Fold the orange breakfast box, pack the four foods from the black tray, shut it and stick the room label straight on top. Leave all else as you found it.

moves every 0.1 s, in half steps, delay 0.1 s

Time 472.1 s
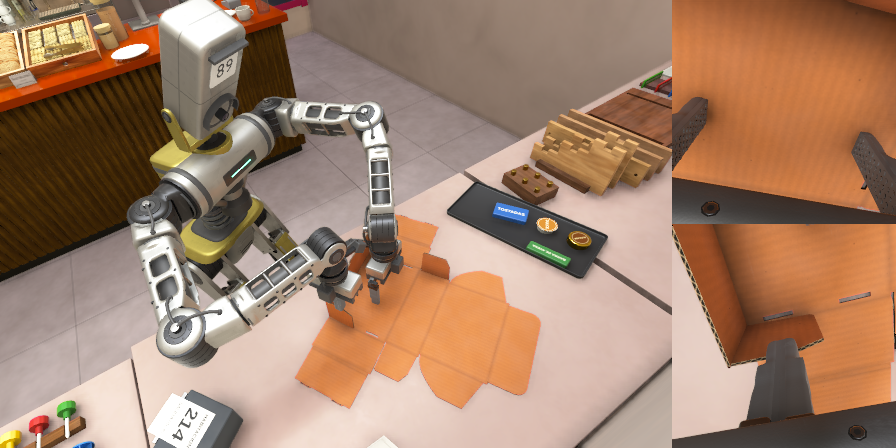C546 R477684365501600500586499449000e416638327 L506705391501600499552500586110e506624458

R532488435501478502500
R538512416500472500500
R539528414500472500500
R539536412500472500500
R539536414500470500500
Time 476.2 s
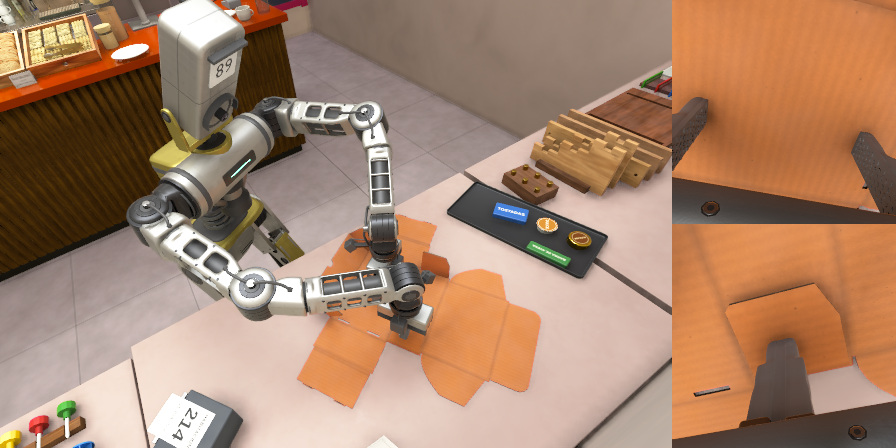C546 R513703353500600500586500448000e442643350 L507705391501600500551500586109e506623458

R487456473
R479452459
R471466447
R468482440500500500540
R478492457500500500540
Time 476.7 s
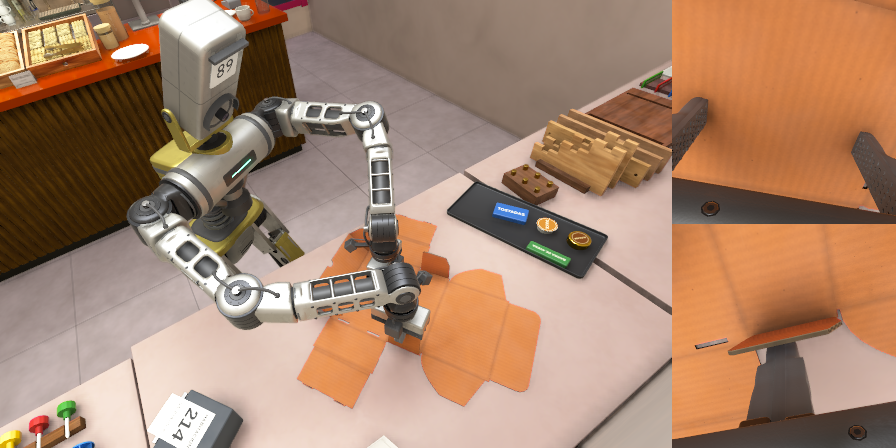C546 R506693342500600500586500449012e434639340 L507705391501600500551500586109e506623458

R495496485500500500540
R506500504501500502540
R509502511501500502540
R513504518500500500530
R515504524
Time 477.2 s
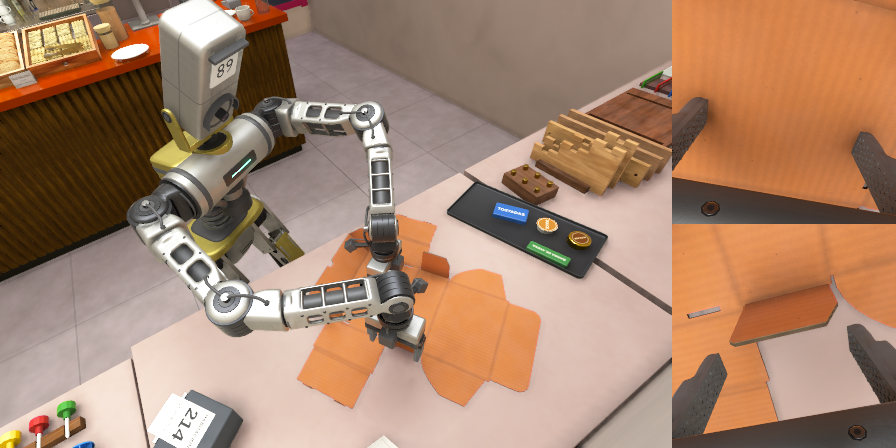C546 R506692342500600500586500449107e435638341 L507705391501600500551500586109e506623458

R508504523
R499504518
hold
hold
R502504499
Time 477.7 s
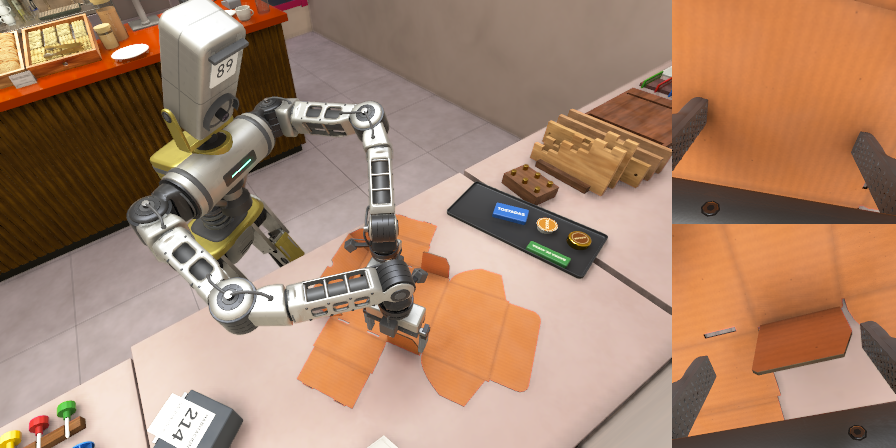C546 R507692347501600500586499449110e435639341 L507705391501600500551500586109e506623458

hold
R500502500
R494498501501498502500
R489490505
R481478511502498504500
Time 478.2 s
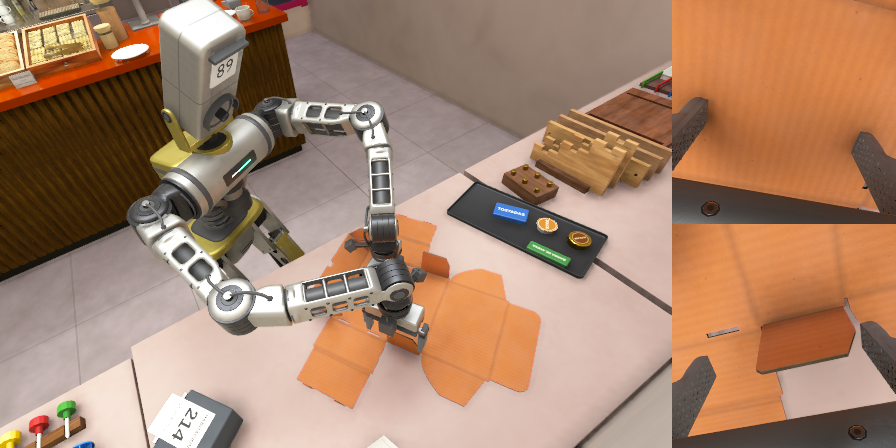C546 R505691348500600500586500449110e434638340 L507705391501600500551500586109e506623458

R474470514505498506500
R464470521508500512500
R454472525509500514500
R448480531509500516500
R444490532509500516500
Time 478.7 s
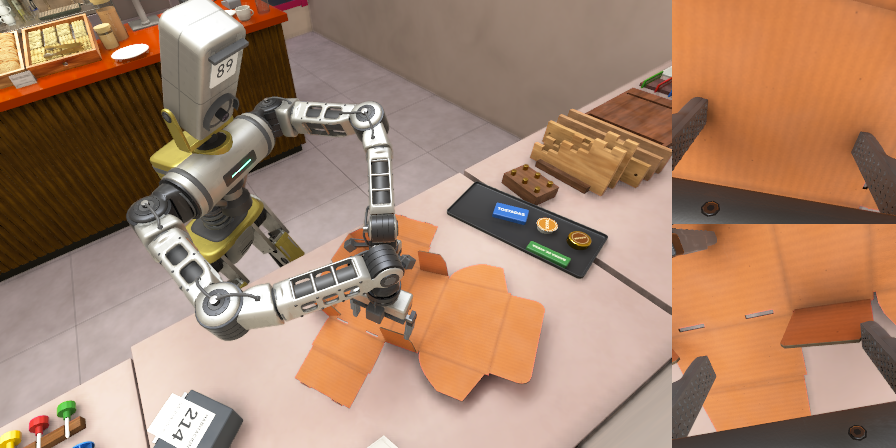C546 R495682354492600505586509450110e430635336 L506705391501600500552500585110e506623458

R448496531509500514500
R450504530509500514500e483496486
R454514525507500515500e483490488
R461520520505500511500e483494488
R468526517
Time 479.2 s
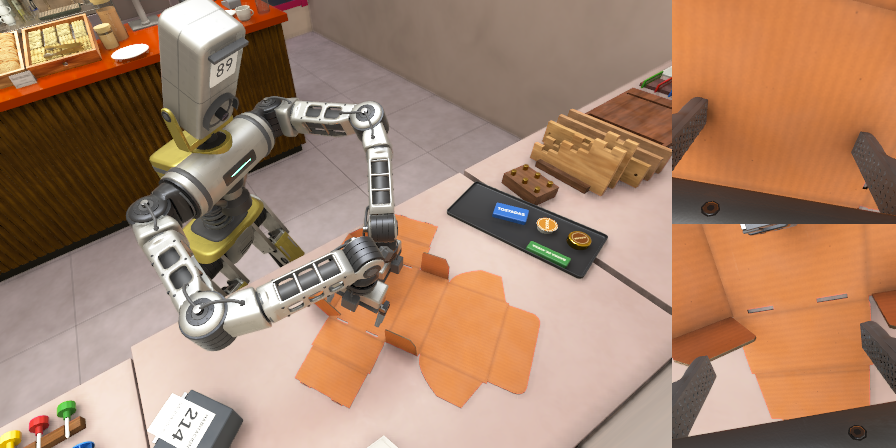C546 R482683362482598510584521451110e424635332 L506705391501600500552500585110e506623458

R477524513499500498500
R490524507497500493500
R499526498495500489500
R509528491
R518530487497500497484
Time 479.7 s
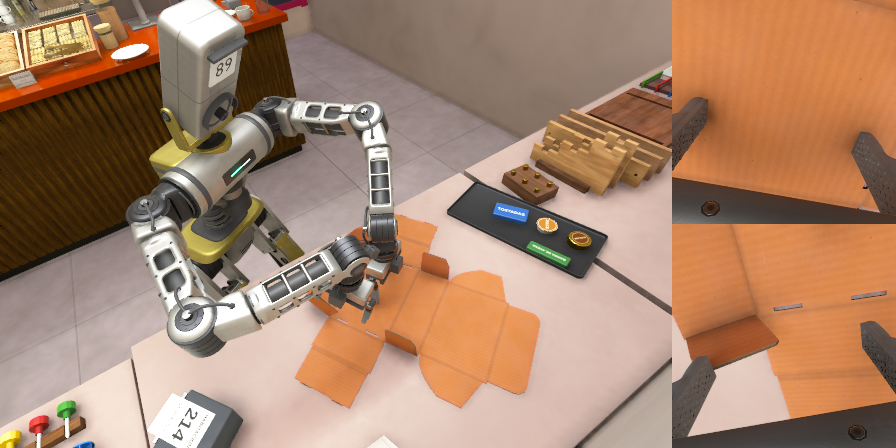C546 R478684364484598510585519451110e421635330 L506705391501600499552500585110e506623458

R526530486
R528534485494502492474
R525536486492502488500
R521540493491500484484
R519542493485500478500
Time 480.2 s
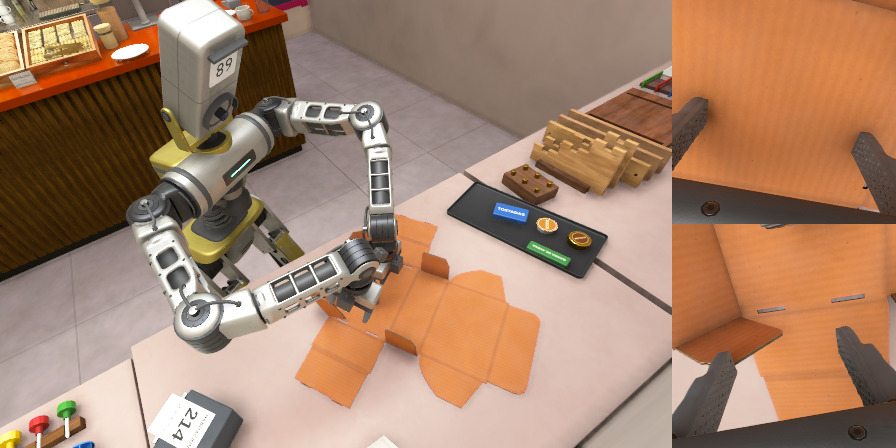C546 R483685361485598509585518451062e424635332 L506705391501600500552500585110e506623458

R514540496484500474491
R504536498490500483500
R498530501497500493500
hold
hold
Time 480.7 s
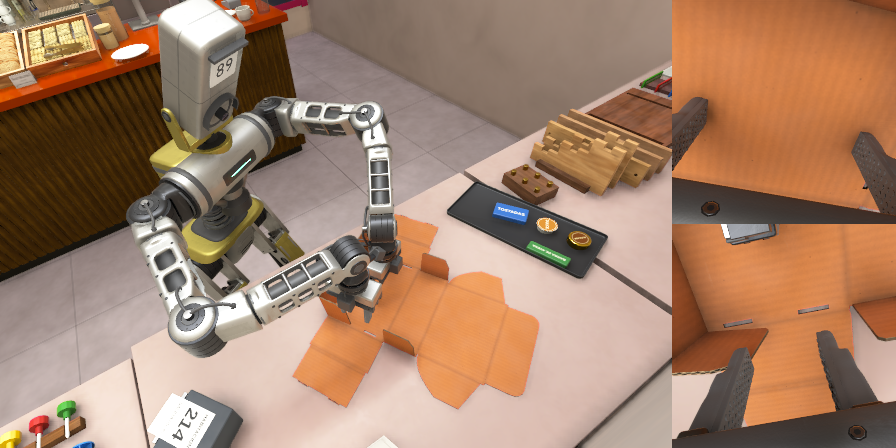C546 R486687360499600501586502450049e421635330 L506705391501600500554500584110e506623458

hold
R505496496498500501508
R518470487497500499530
R548468469
R572480456498500496523
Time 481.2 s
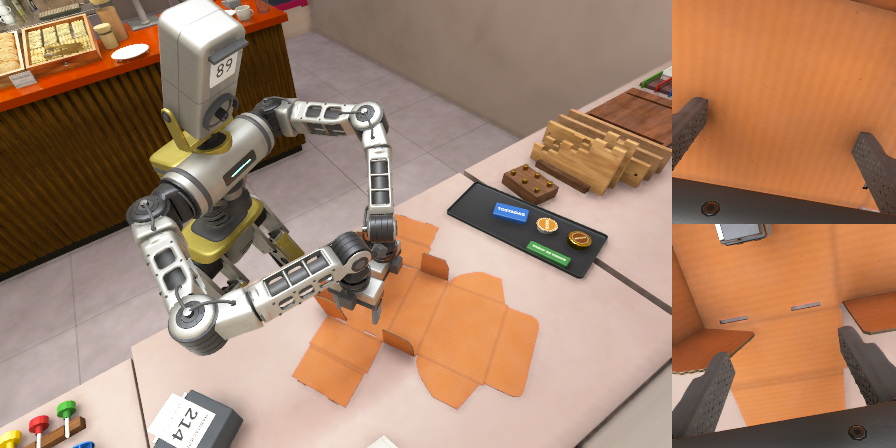C546 R490682357499600500586501449079e424633331 L506705391501600500554500584110e506623458

R583496451
R581508452500498500508
R564534462
R541558474499500498500
R520570486
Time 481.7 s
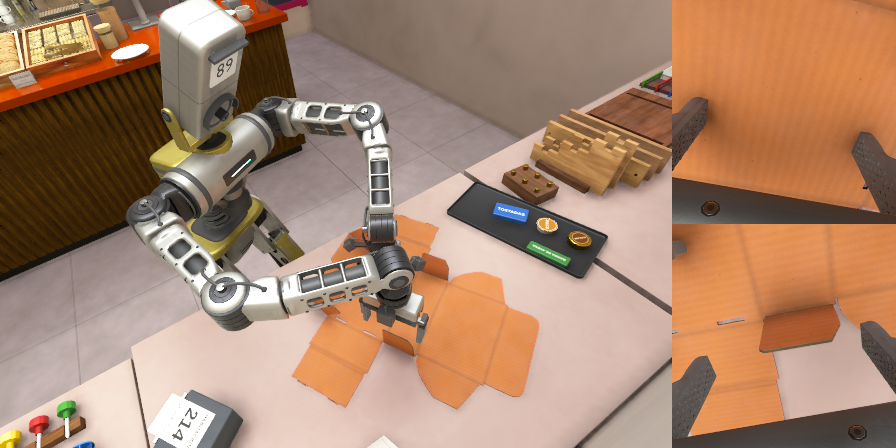C546 R507686347500600500587500450110e436634341 L506705391501600500554500584110e506623458

R506564495
R502540499
hold
hold
R504504498
hold
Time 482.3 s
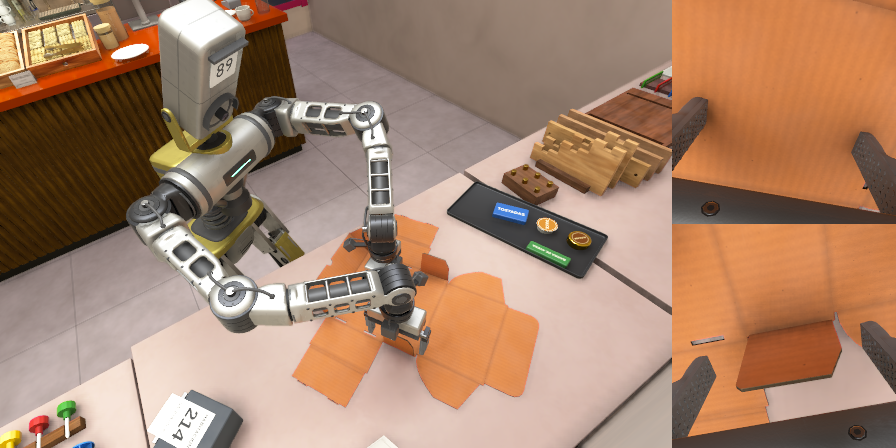C546 R508695346501600500586499450110e436637342 L506705391501600500554500584110e506623458

R500504500
R485502505501504502500
R467498509501506502500
R464486512502504504500
R470472516505502506500
R466468522508500512500
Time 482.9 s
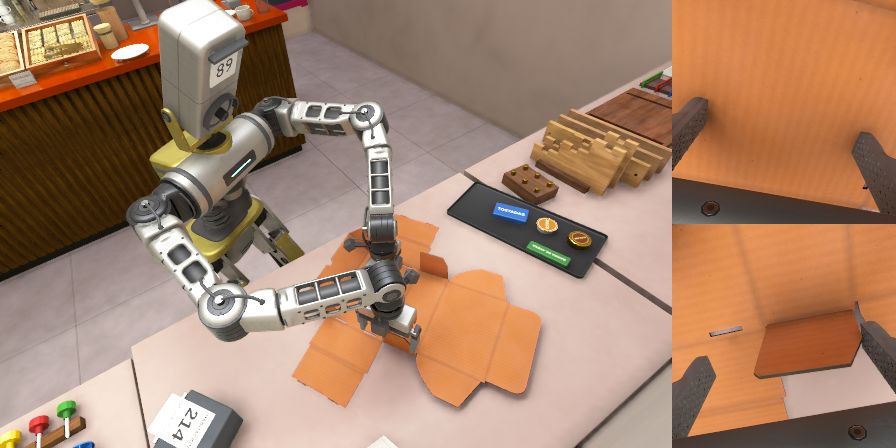C546 R502692349500600500585500447110e430636337 L506705391500600500554500584110e506623458

R459468526509500516500
R452474531510500517500
R447482533510498517500
R445494534511498519500
R449502532511500519500
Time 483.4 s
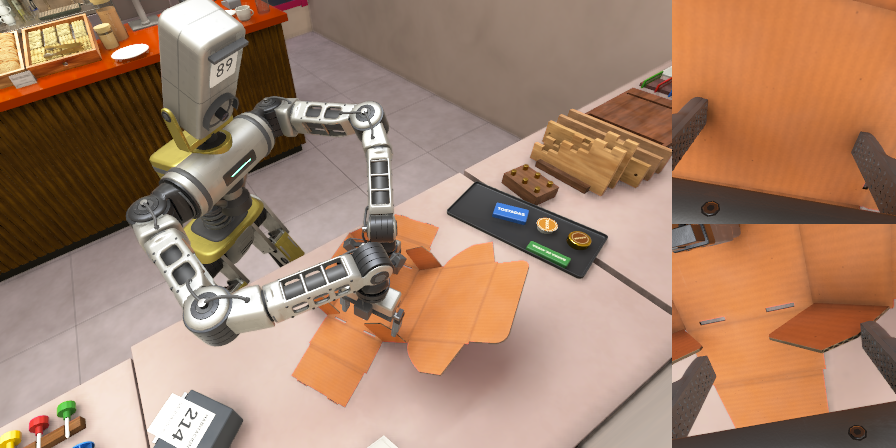C546 R489682356490599507584512447110e426633333 L506705391501600500554500584109e506623458

R465510520
hold
hold
hold
R483520510505498511500
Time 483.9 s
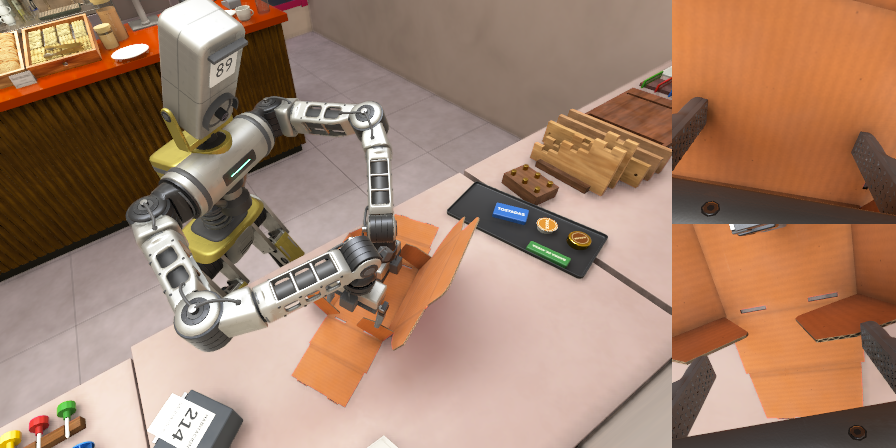C546 R485681359487599509584516448110e424634332 L506705391501600500554500584109e506623458

R465528520508500512500
R459536526506500508500
R464540521503500505500
R477536513499500503500
R490530502497500499500
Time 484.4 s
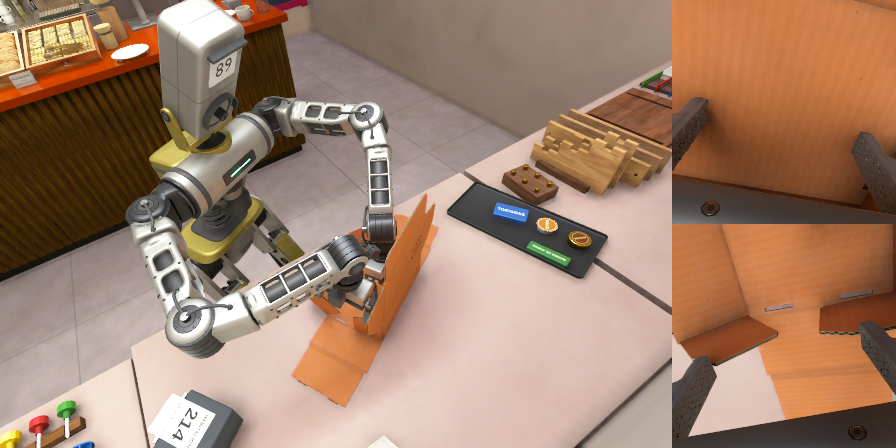C546 R478684364487599509584516448110e420636329 L506705391501600500554500584109e506623458

R499532498502498504500
R511534491503498505484
R518534487
R520536486499500503475
R523538487497500497500
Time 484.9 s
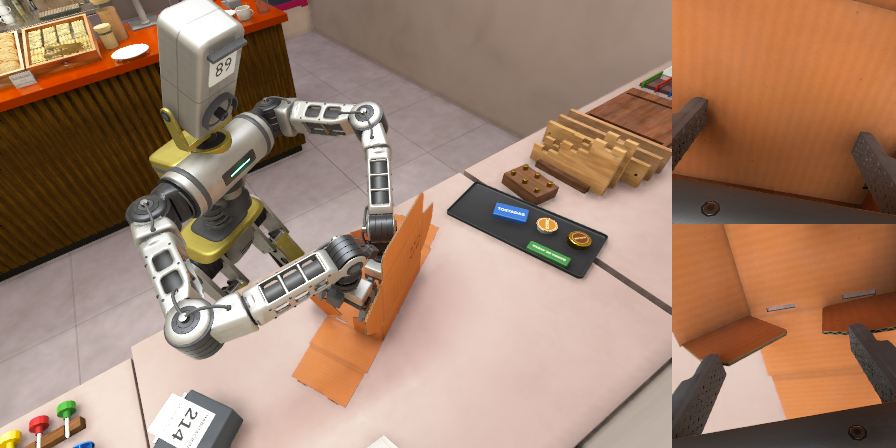C546 R479684363486598510584518448075e421636330 L506705391501600500554500584109e506623458

R522540490494500492485
R522544490488500484500
R516540492486500480492
R511540495491500486500
R504536498
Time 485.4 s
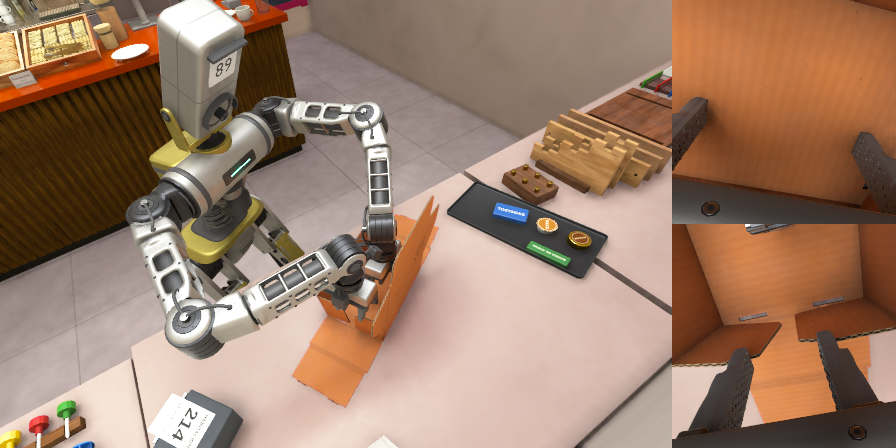C546 R483685361499600502585502447049e419636329 L506705391501600500554500584109e506624458

hold
R500536500
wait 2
R502538499497500499495 L508502512
R502540499493500494489 L508470518503496501469
R501538497492500493500 L511436519
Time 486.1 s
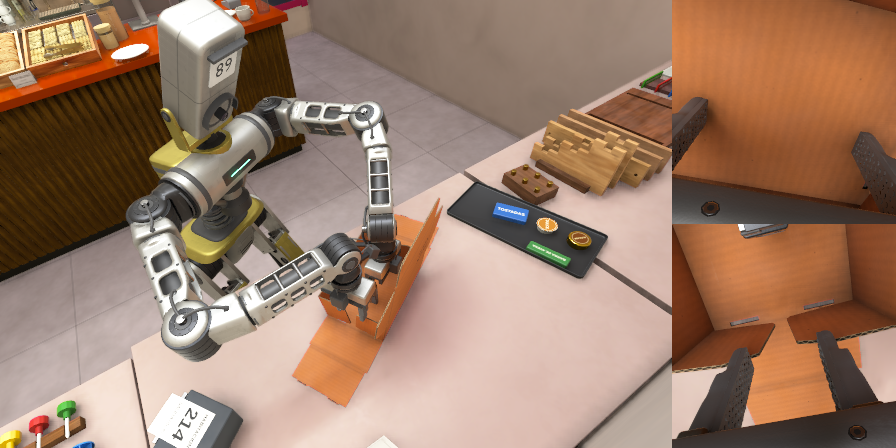C546 R484686361503600500585497447036e418636328 L506704392500600501553499585110e507622460

R501534497494500492500 L508418516500500500460
L509418516500500500466
L512424521500500500460
L525442546500500500466e507462554
L541464574501500502472e513474580
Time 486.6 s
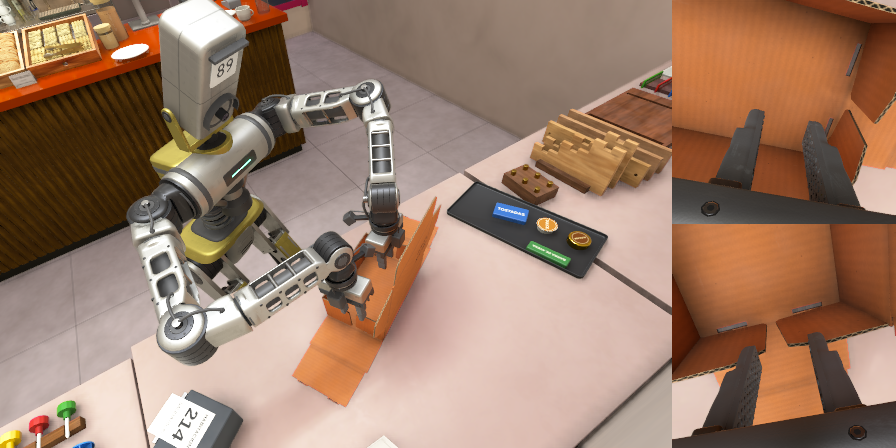C546 R485686360510599495584489447037e417636328 L508683398501600500553500585014e509610470

L550486589e513486591
L553502592
L554524589
L555542585
L553554581
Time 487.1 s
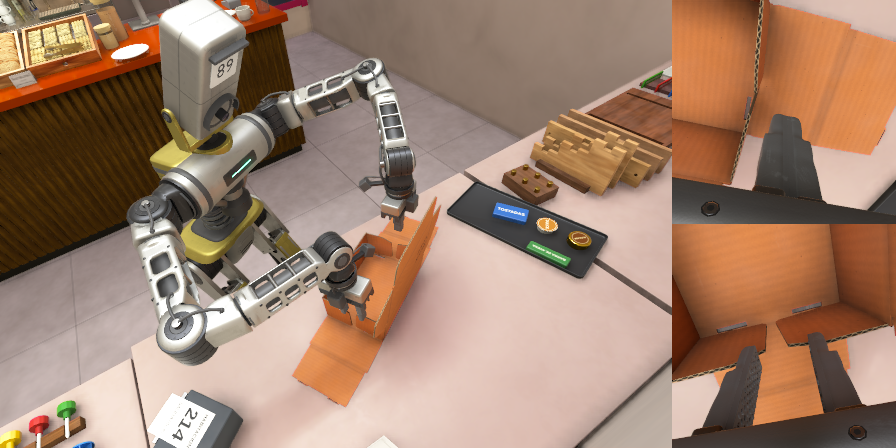C546 R485686360510599495584489447037e417636328 L522682422500600500552500585000e512611493

L552558580
L552558580e496526559
L552558580500500500500e494522553
L550554576
L544548568
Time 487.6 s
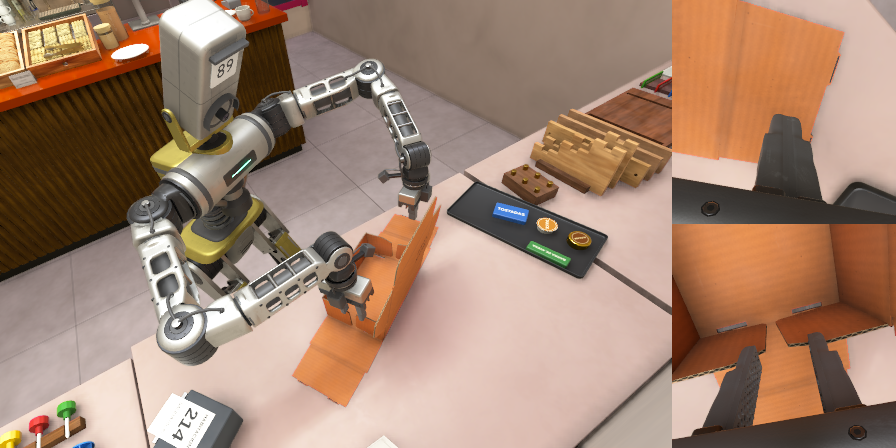C546 R485686360510599495584489447037e417636328 L536698446500600500553500585000e511619508

L527530540
hold
L504502498
hold
L501504497
L497518495
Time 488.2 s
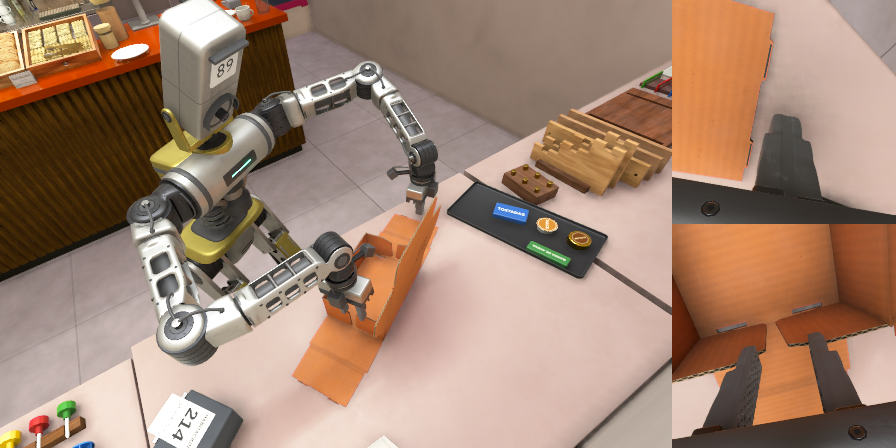C546 R485686360510599495584489447037e417636328 L540702451500600500553500585000e510621511

L497528493
L496522491
L495510489
L491502484
L489502481
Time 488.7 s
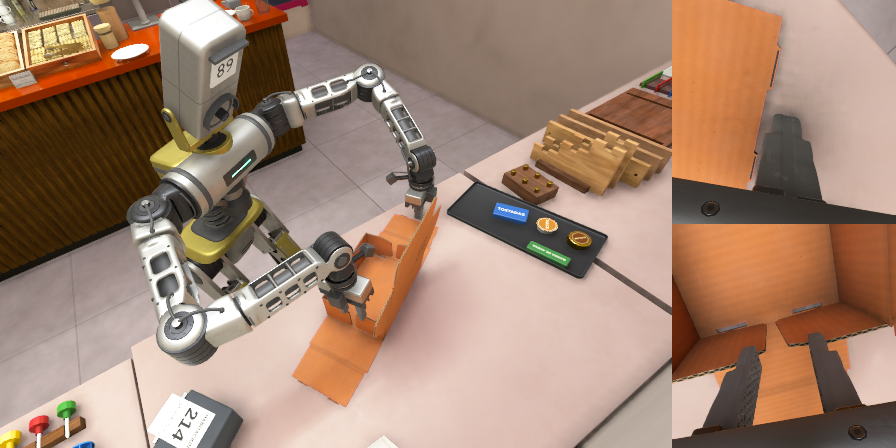C546 R485686360510599495584489447036e417636328 L538705449500600500553500585000e511622509

L492502484
hold
L497496488
L497490488
L497480488
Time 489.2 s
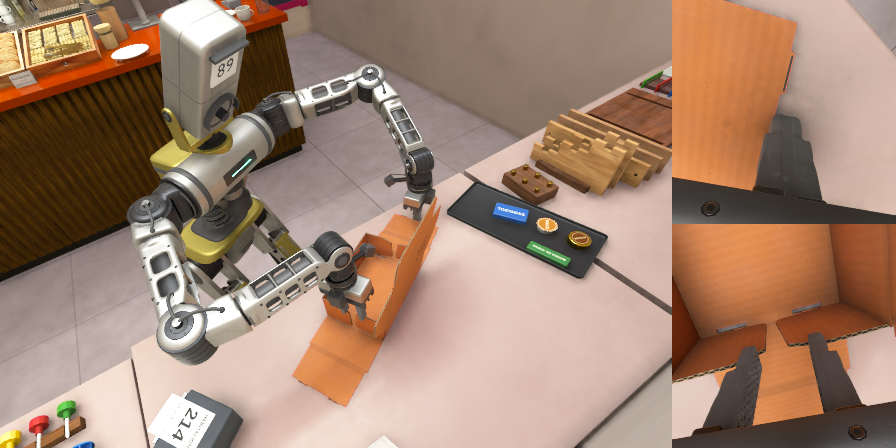C546 R485686360510599495584489447036e417636328 L537705448501600501552499585000e511622508

L494472487
L492464482
L490458478
L487454471
L481454465
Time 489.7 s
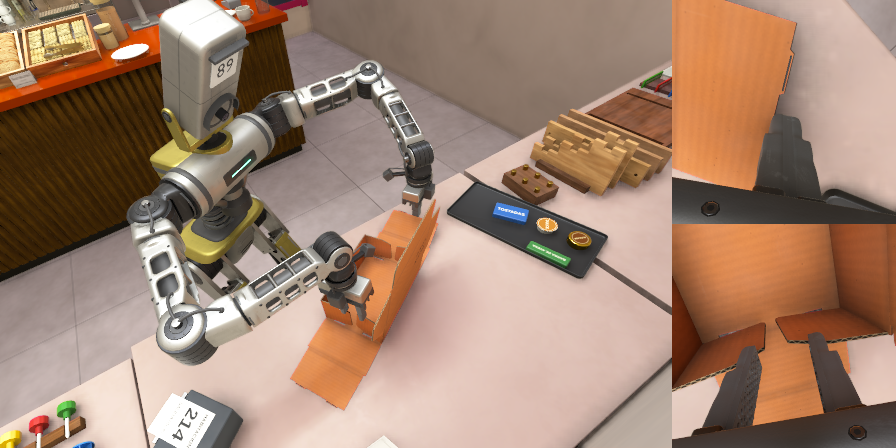C546 R485686360510599495584489447037e417636328 L536696445501600501552499585000e511618508

L475462454e501472473
L470474450e503478468
L469488446
R497526499 L468500444
L470510450
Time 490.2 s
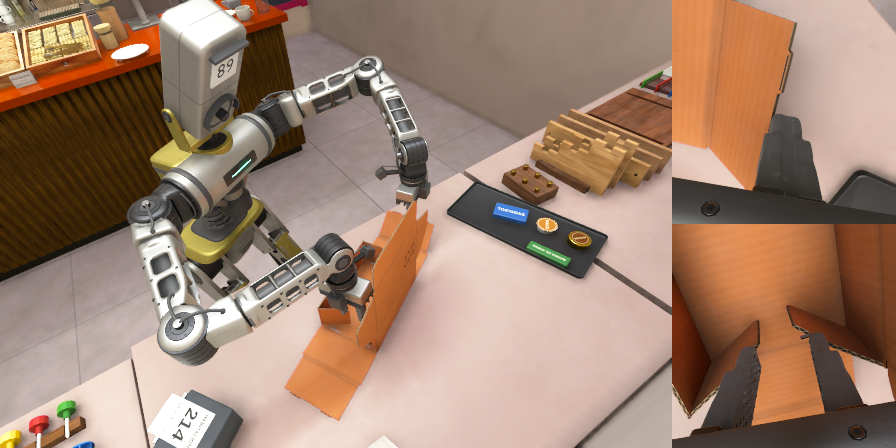C546 R484688360509600496584490447038e417637328 L528688433501600500552499585000e511614500

L474524457
L489542481
L504556505
L514566520
L515578524
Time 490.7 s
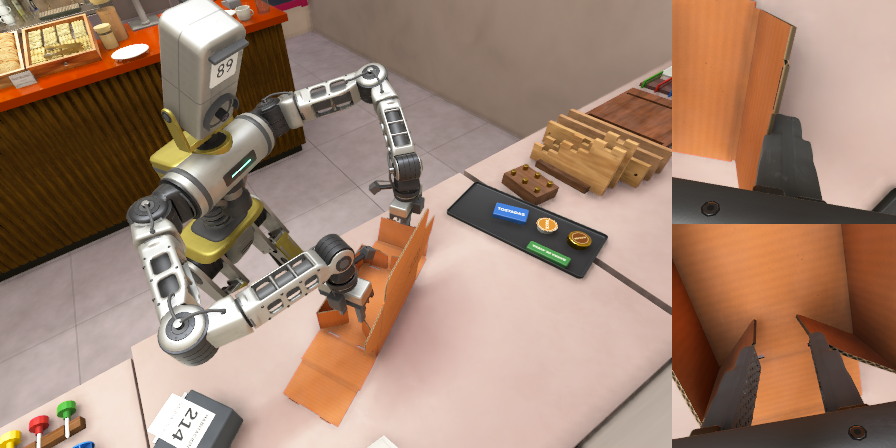C546 R484688360508600496585491447038e417637328 L526699430500600500553500585000e513619496

L514550516e502518504
L506526508e500502500
L500510496e501502493
L494502487e501500488
L493496485
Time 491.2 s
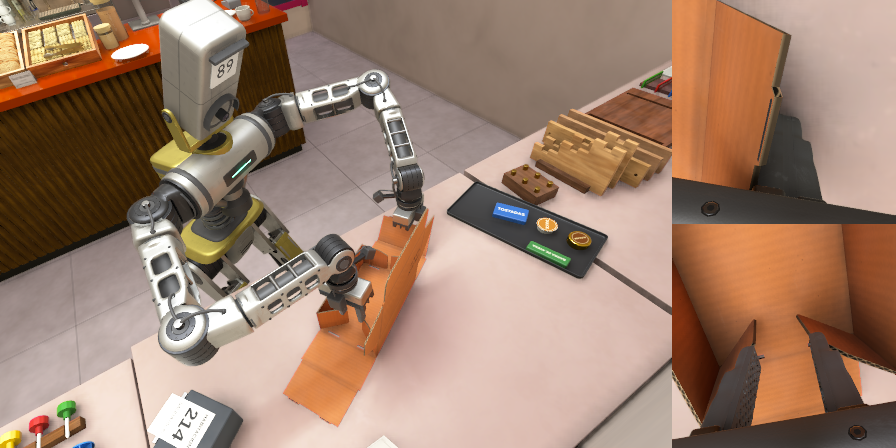C546 R484688360508600496585491447038e417637328 L527705431500600500553500585000e513621496

L496490491
L500480496
L500470496
L496460491
L492452484
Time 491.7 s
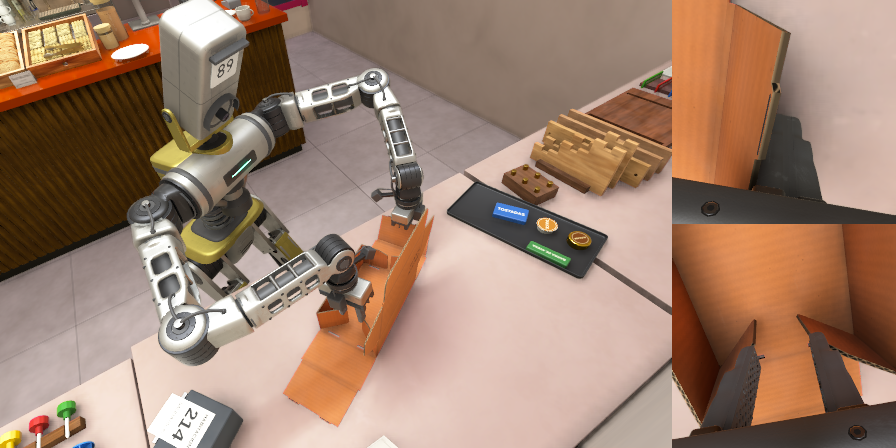C546 R484688360507600496585492447038e417637328 L526700430500600500553500585000e513618496

L486448474
L481450465
L475456456
L472464449
R504522498499500498500 L468476444
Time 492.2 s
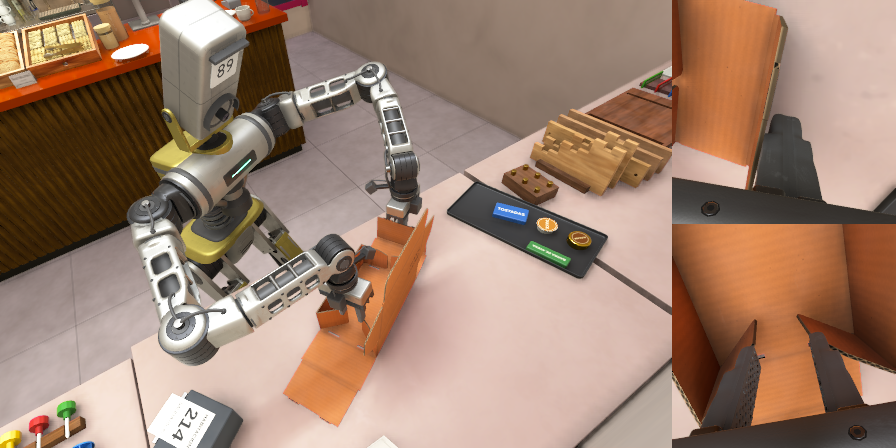C546 R484688360507600496585492447038e417637328 L520686420500600500553500585000e512612489

L469486446e493484452
L480496465e496492467
hold
L499504498
hold
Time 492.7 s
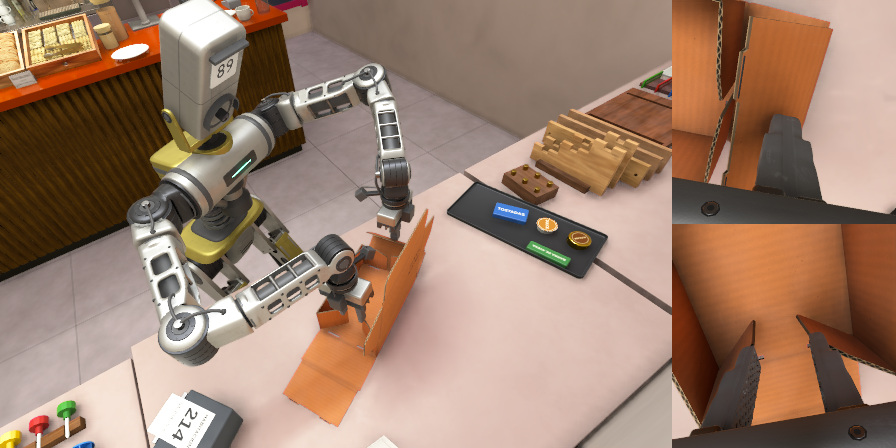C546 R484688360508600496585491448038e417637328 L516684413500600500552500585000e511611482

L498502496
R499522498 L495496485
R496524495 L487492473
L487490471
L491494476500500500522
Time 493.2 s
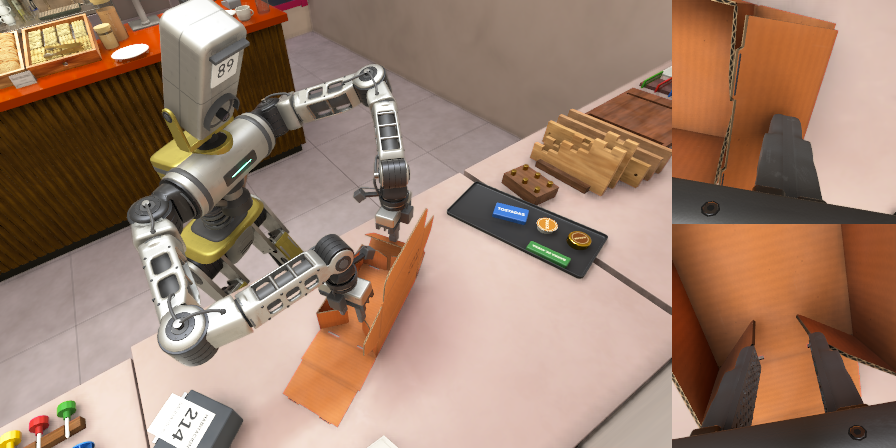C546 R484688360509600496585491447038e416637327 L514682409500600500553500585000e510610479

R497522497 L493498479
L491504480500500500540
R497522497499500503500 L494512483500500500526
L497518484499500498532
L495518474495500494500
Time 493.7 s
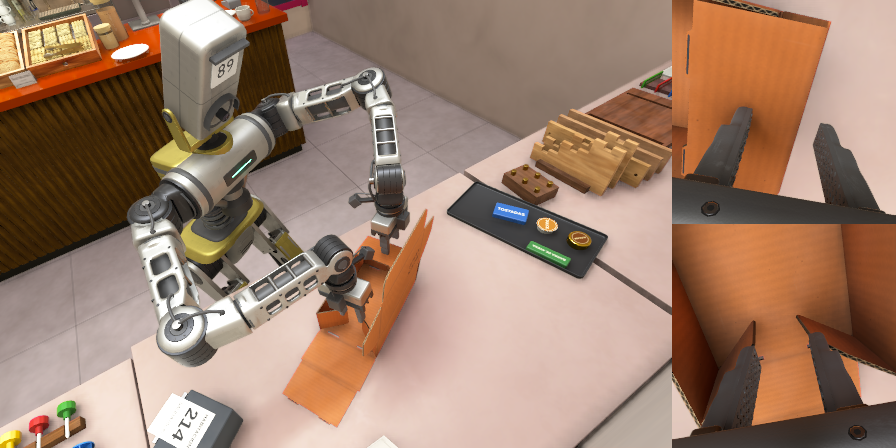C546 R484688360509600496584490447037e416637327 L512683405500600500553500585063e510611474

L490514465492500488506
L495510474495500489500
L499506489
hold
hold
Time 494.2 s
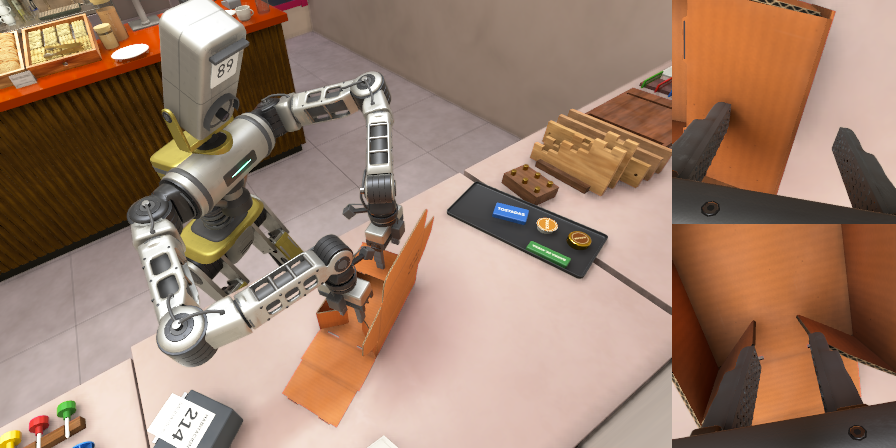C546 R484688360509600496584490447038e416637327 L510685400507600496553500585078e509611471

L504520485494500492486
L505536473489500481473
L508546474487500477500e495502480
L514546483487500477492
L515544489488500479500
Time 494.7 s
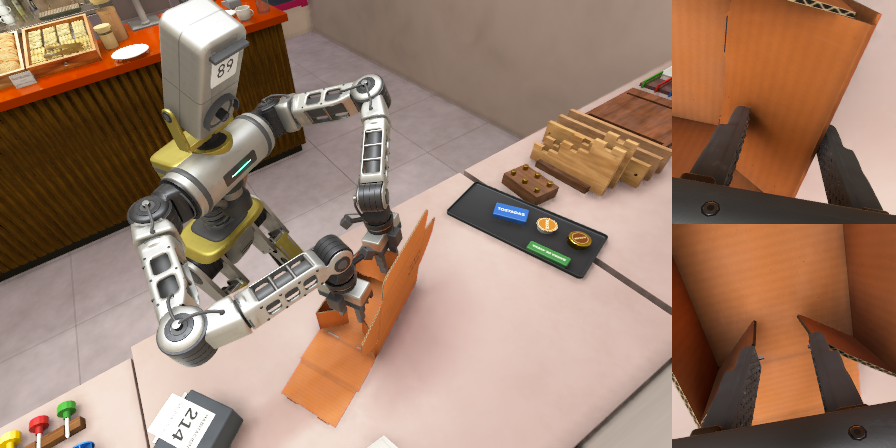C546 R484688360508600496584491447038e416637327 L511692396519597488553500585043e508611468

L515544493490500483492
L514536498491500486494
L512530501493500490500
L512518508
L512508512499500498483
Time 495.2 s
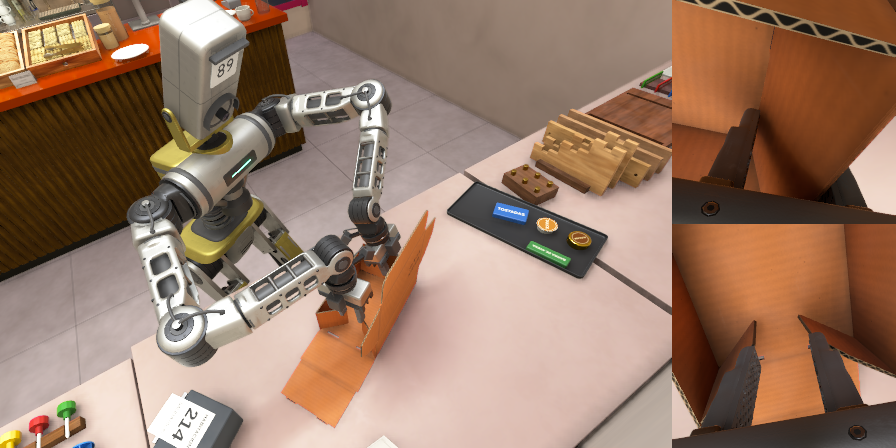C546 R484688360508600496584491447038e416637327 L514700395531593480553500585037e509614468

L509504511
L509504511502500499474
hold
L505506502
L505518502
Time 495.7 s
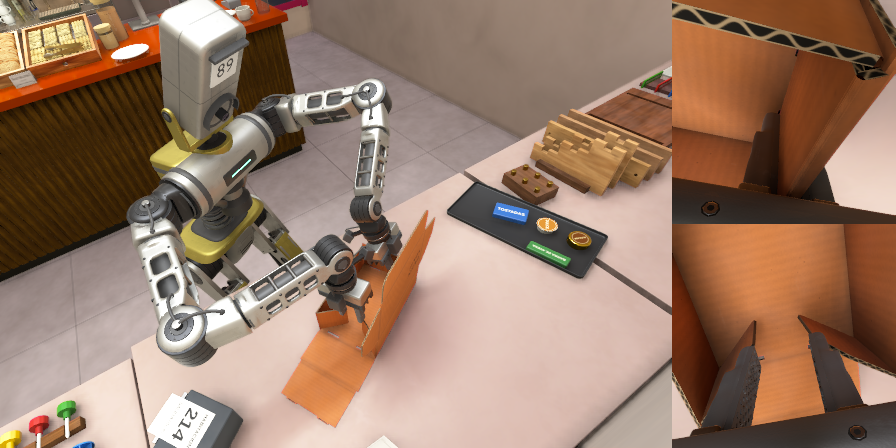C546 R484688360508600496584491447038e416637327 L515701397532593480554500584008e509614469

L506530504
L506538504
L506542504500498500508
L506546504
L506548504500498500510
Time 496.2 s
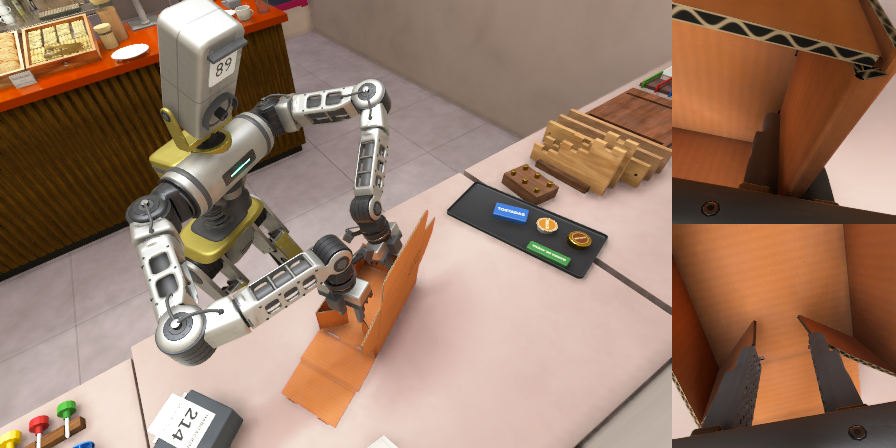C546 R484688360509600496584490447038e416637327 L515702397532593479554500584018e510615469

L506544504
L506540504
L508544503
L508548503
L509548505
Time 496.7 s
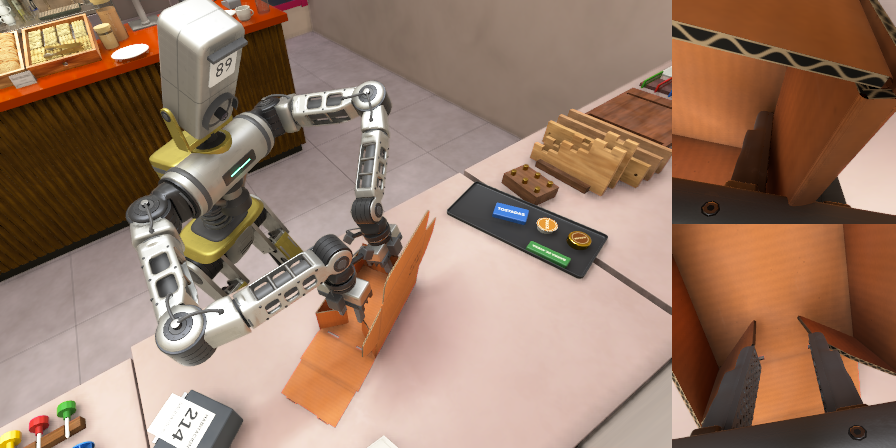C546 R484688360509599496584490447037e416637327 L515703397530593480554501584018e510616469

L509550505
hold
hold
L511518499501500493482
L510492498
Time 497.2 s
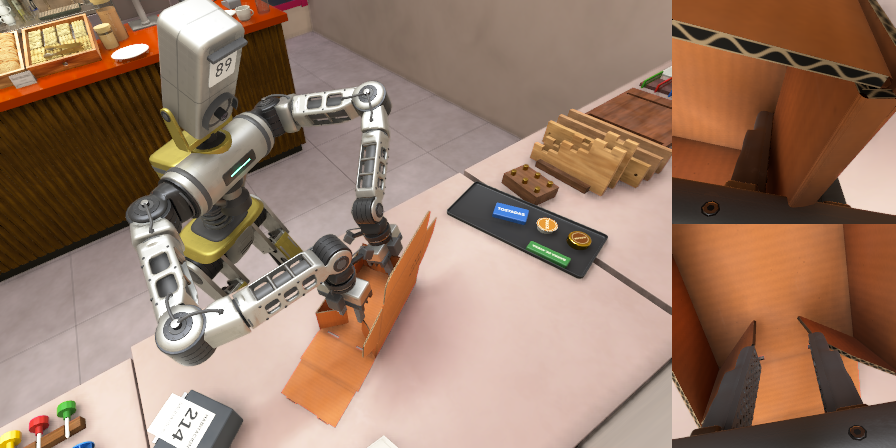C546 R484688360509600496584491447038e416637327 L515703397528594481554500584009e510616469

L511488495
hold
hold
L507492497495500494500
L507492497
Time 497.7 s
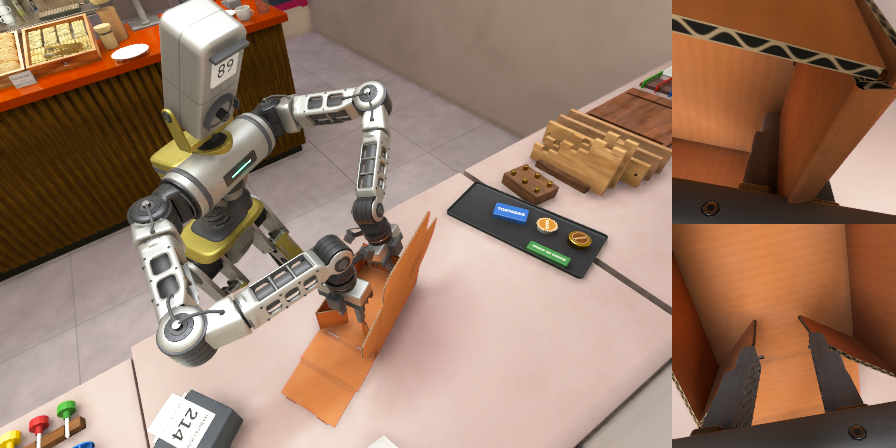C546 R484688360508600496585491447038e416637327 L515702397529594482554499584009e510615469

hold
L507496497496500495508
L509506496
L510518498
L508524498e499508494
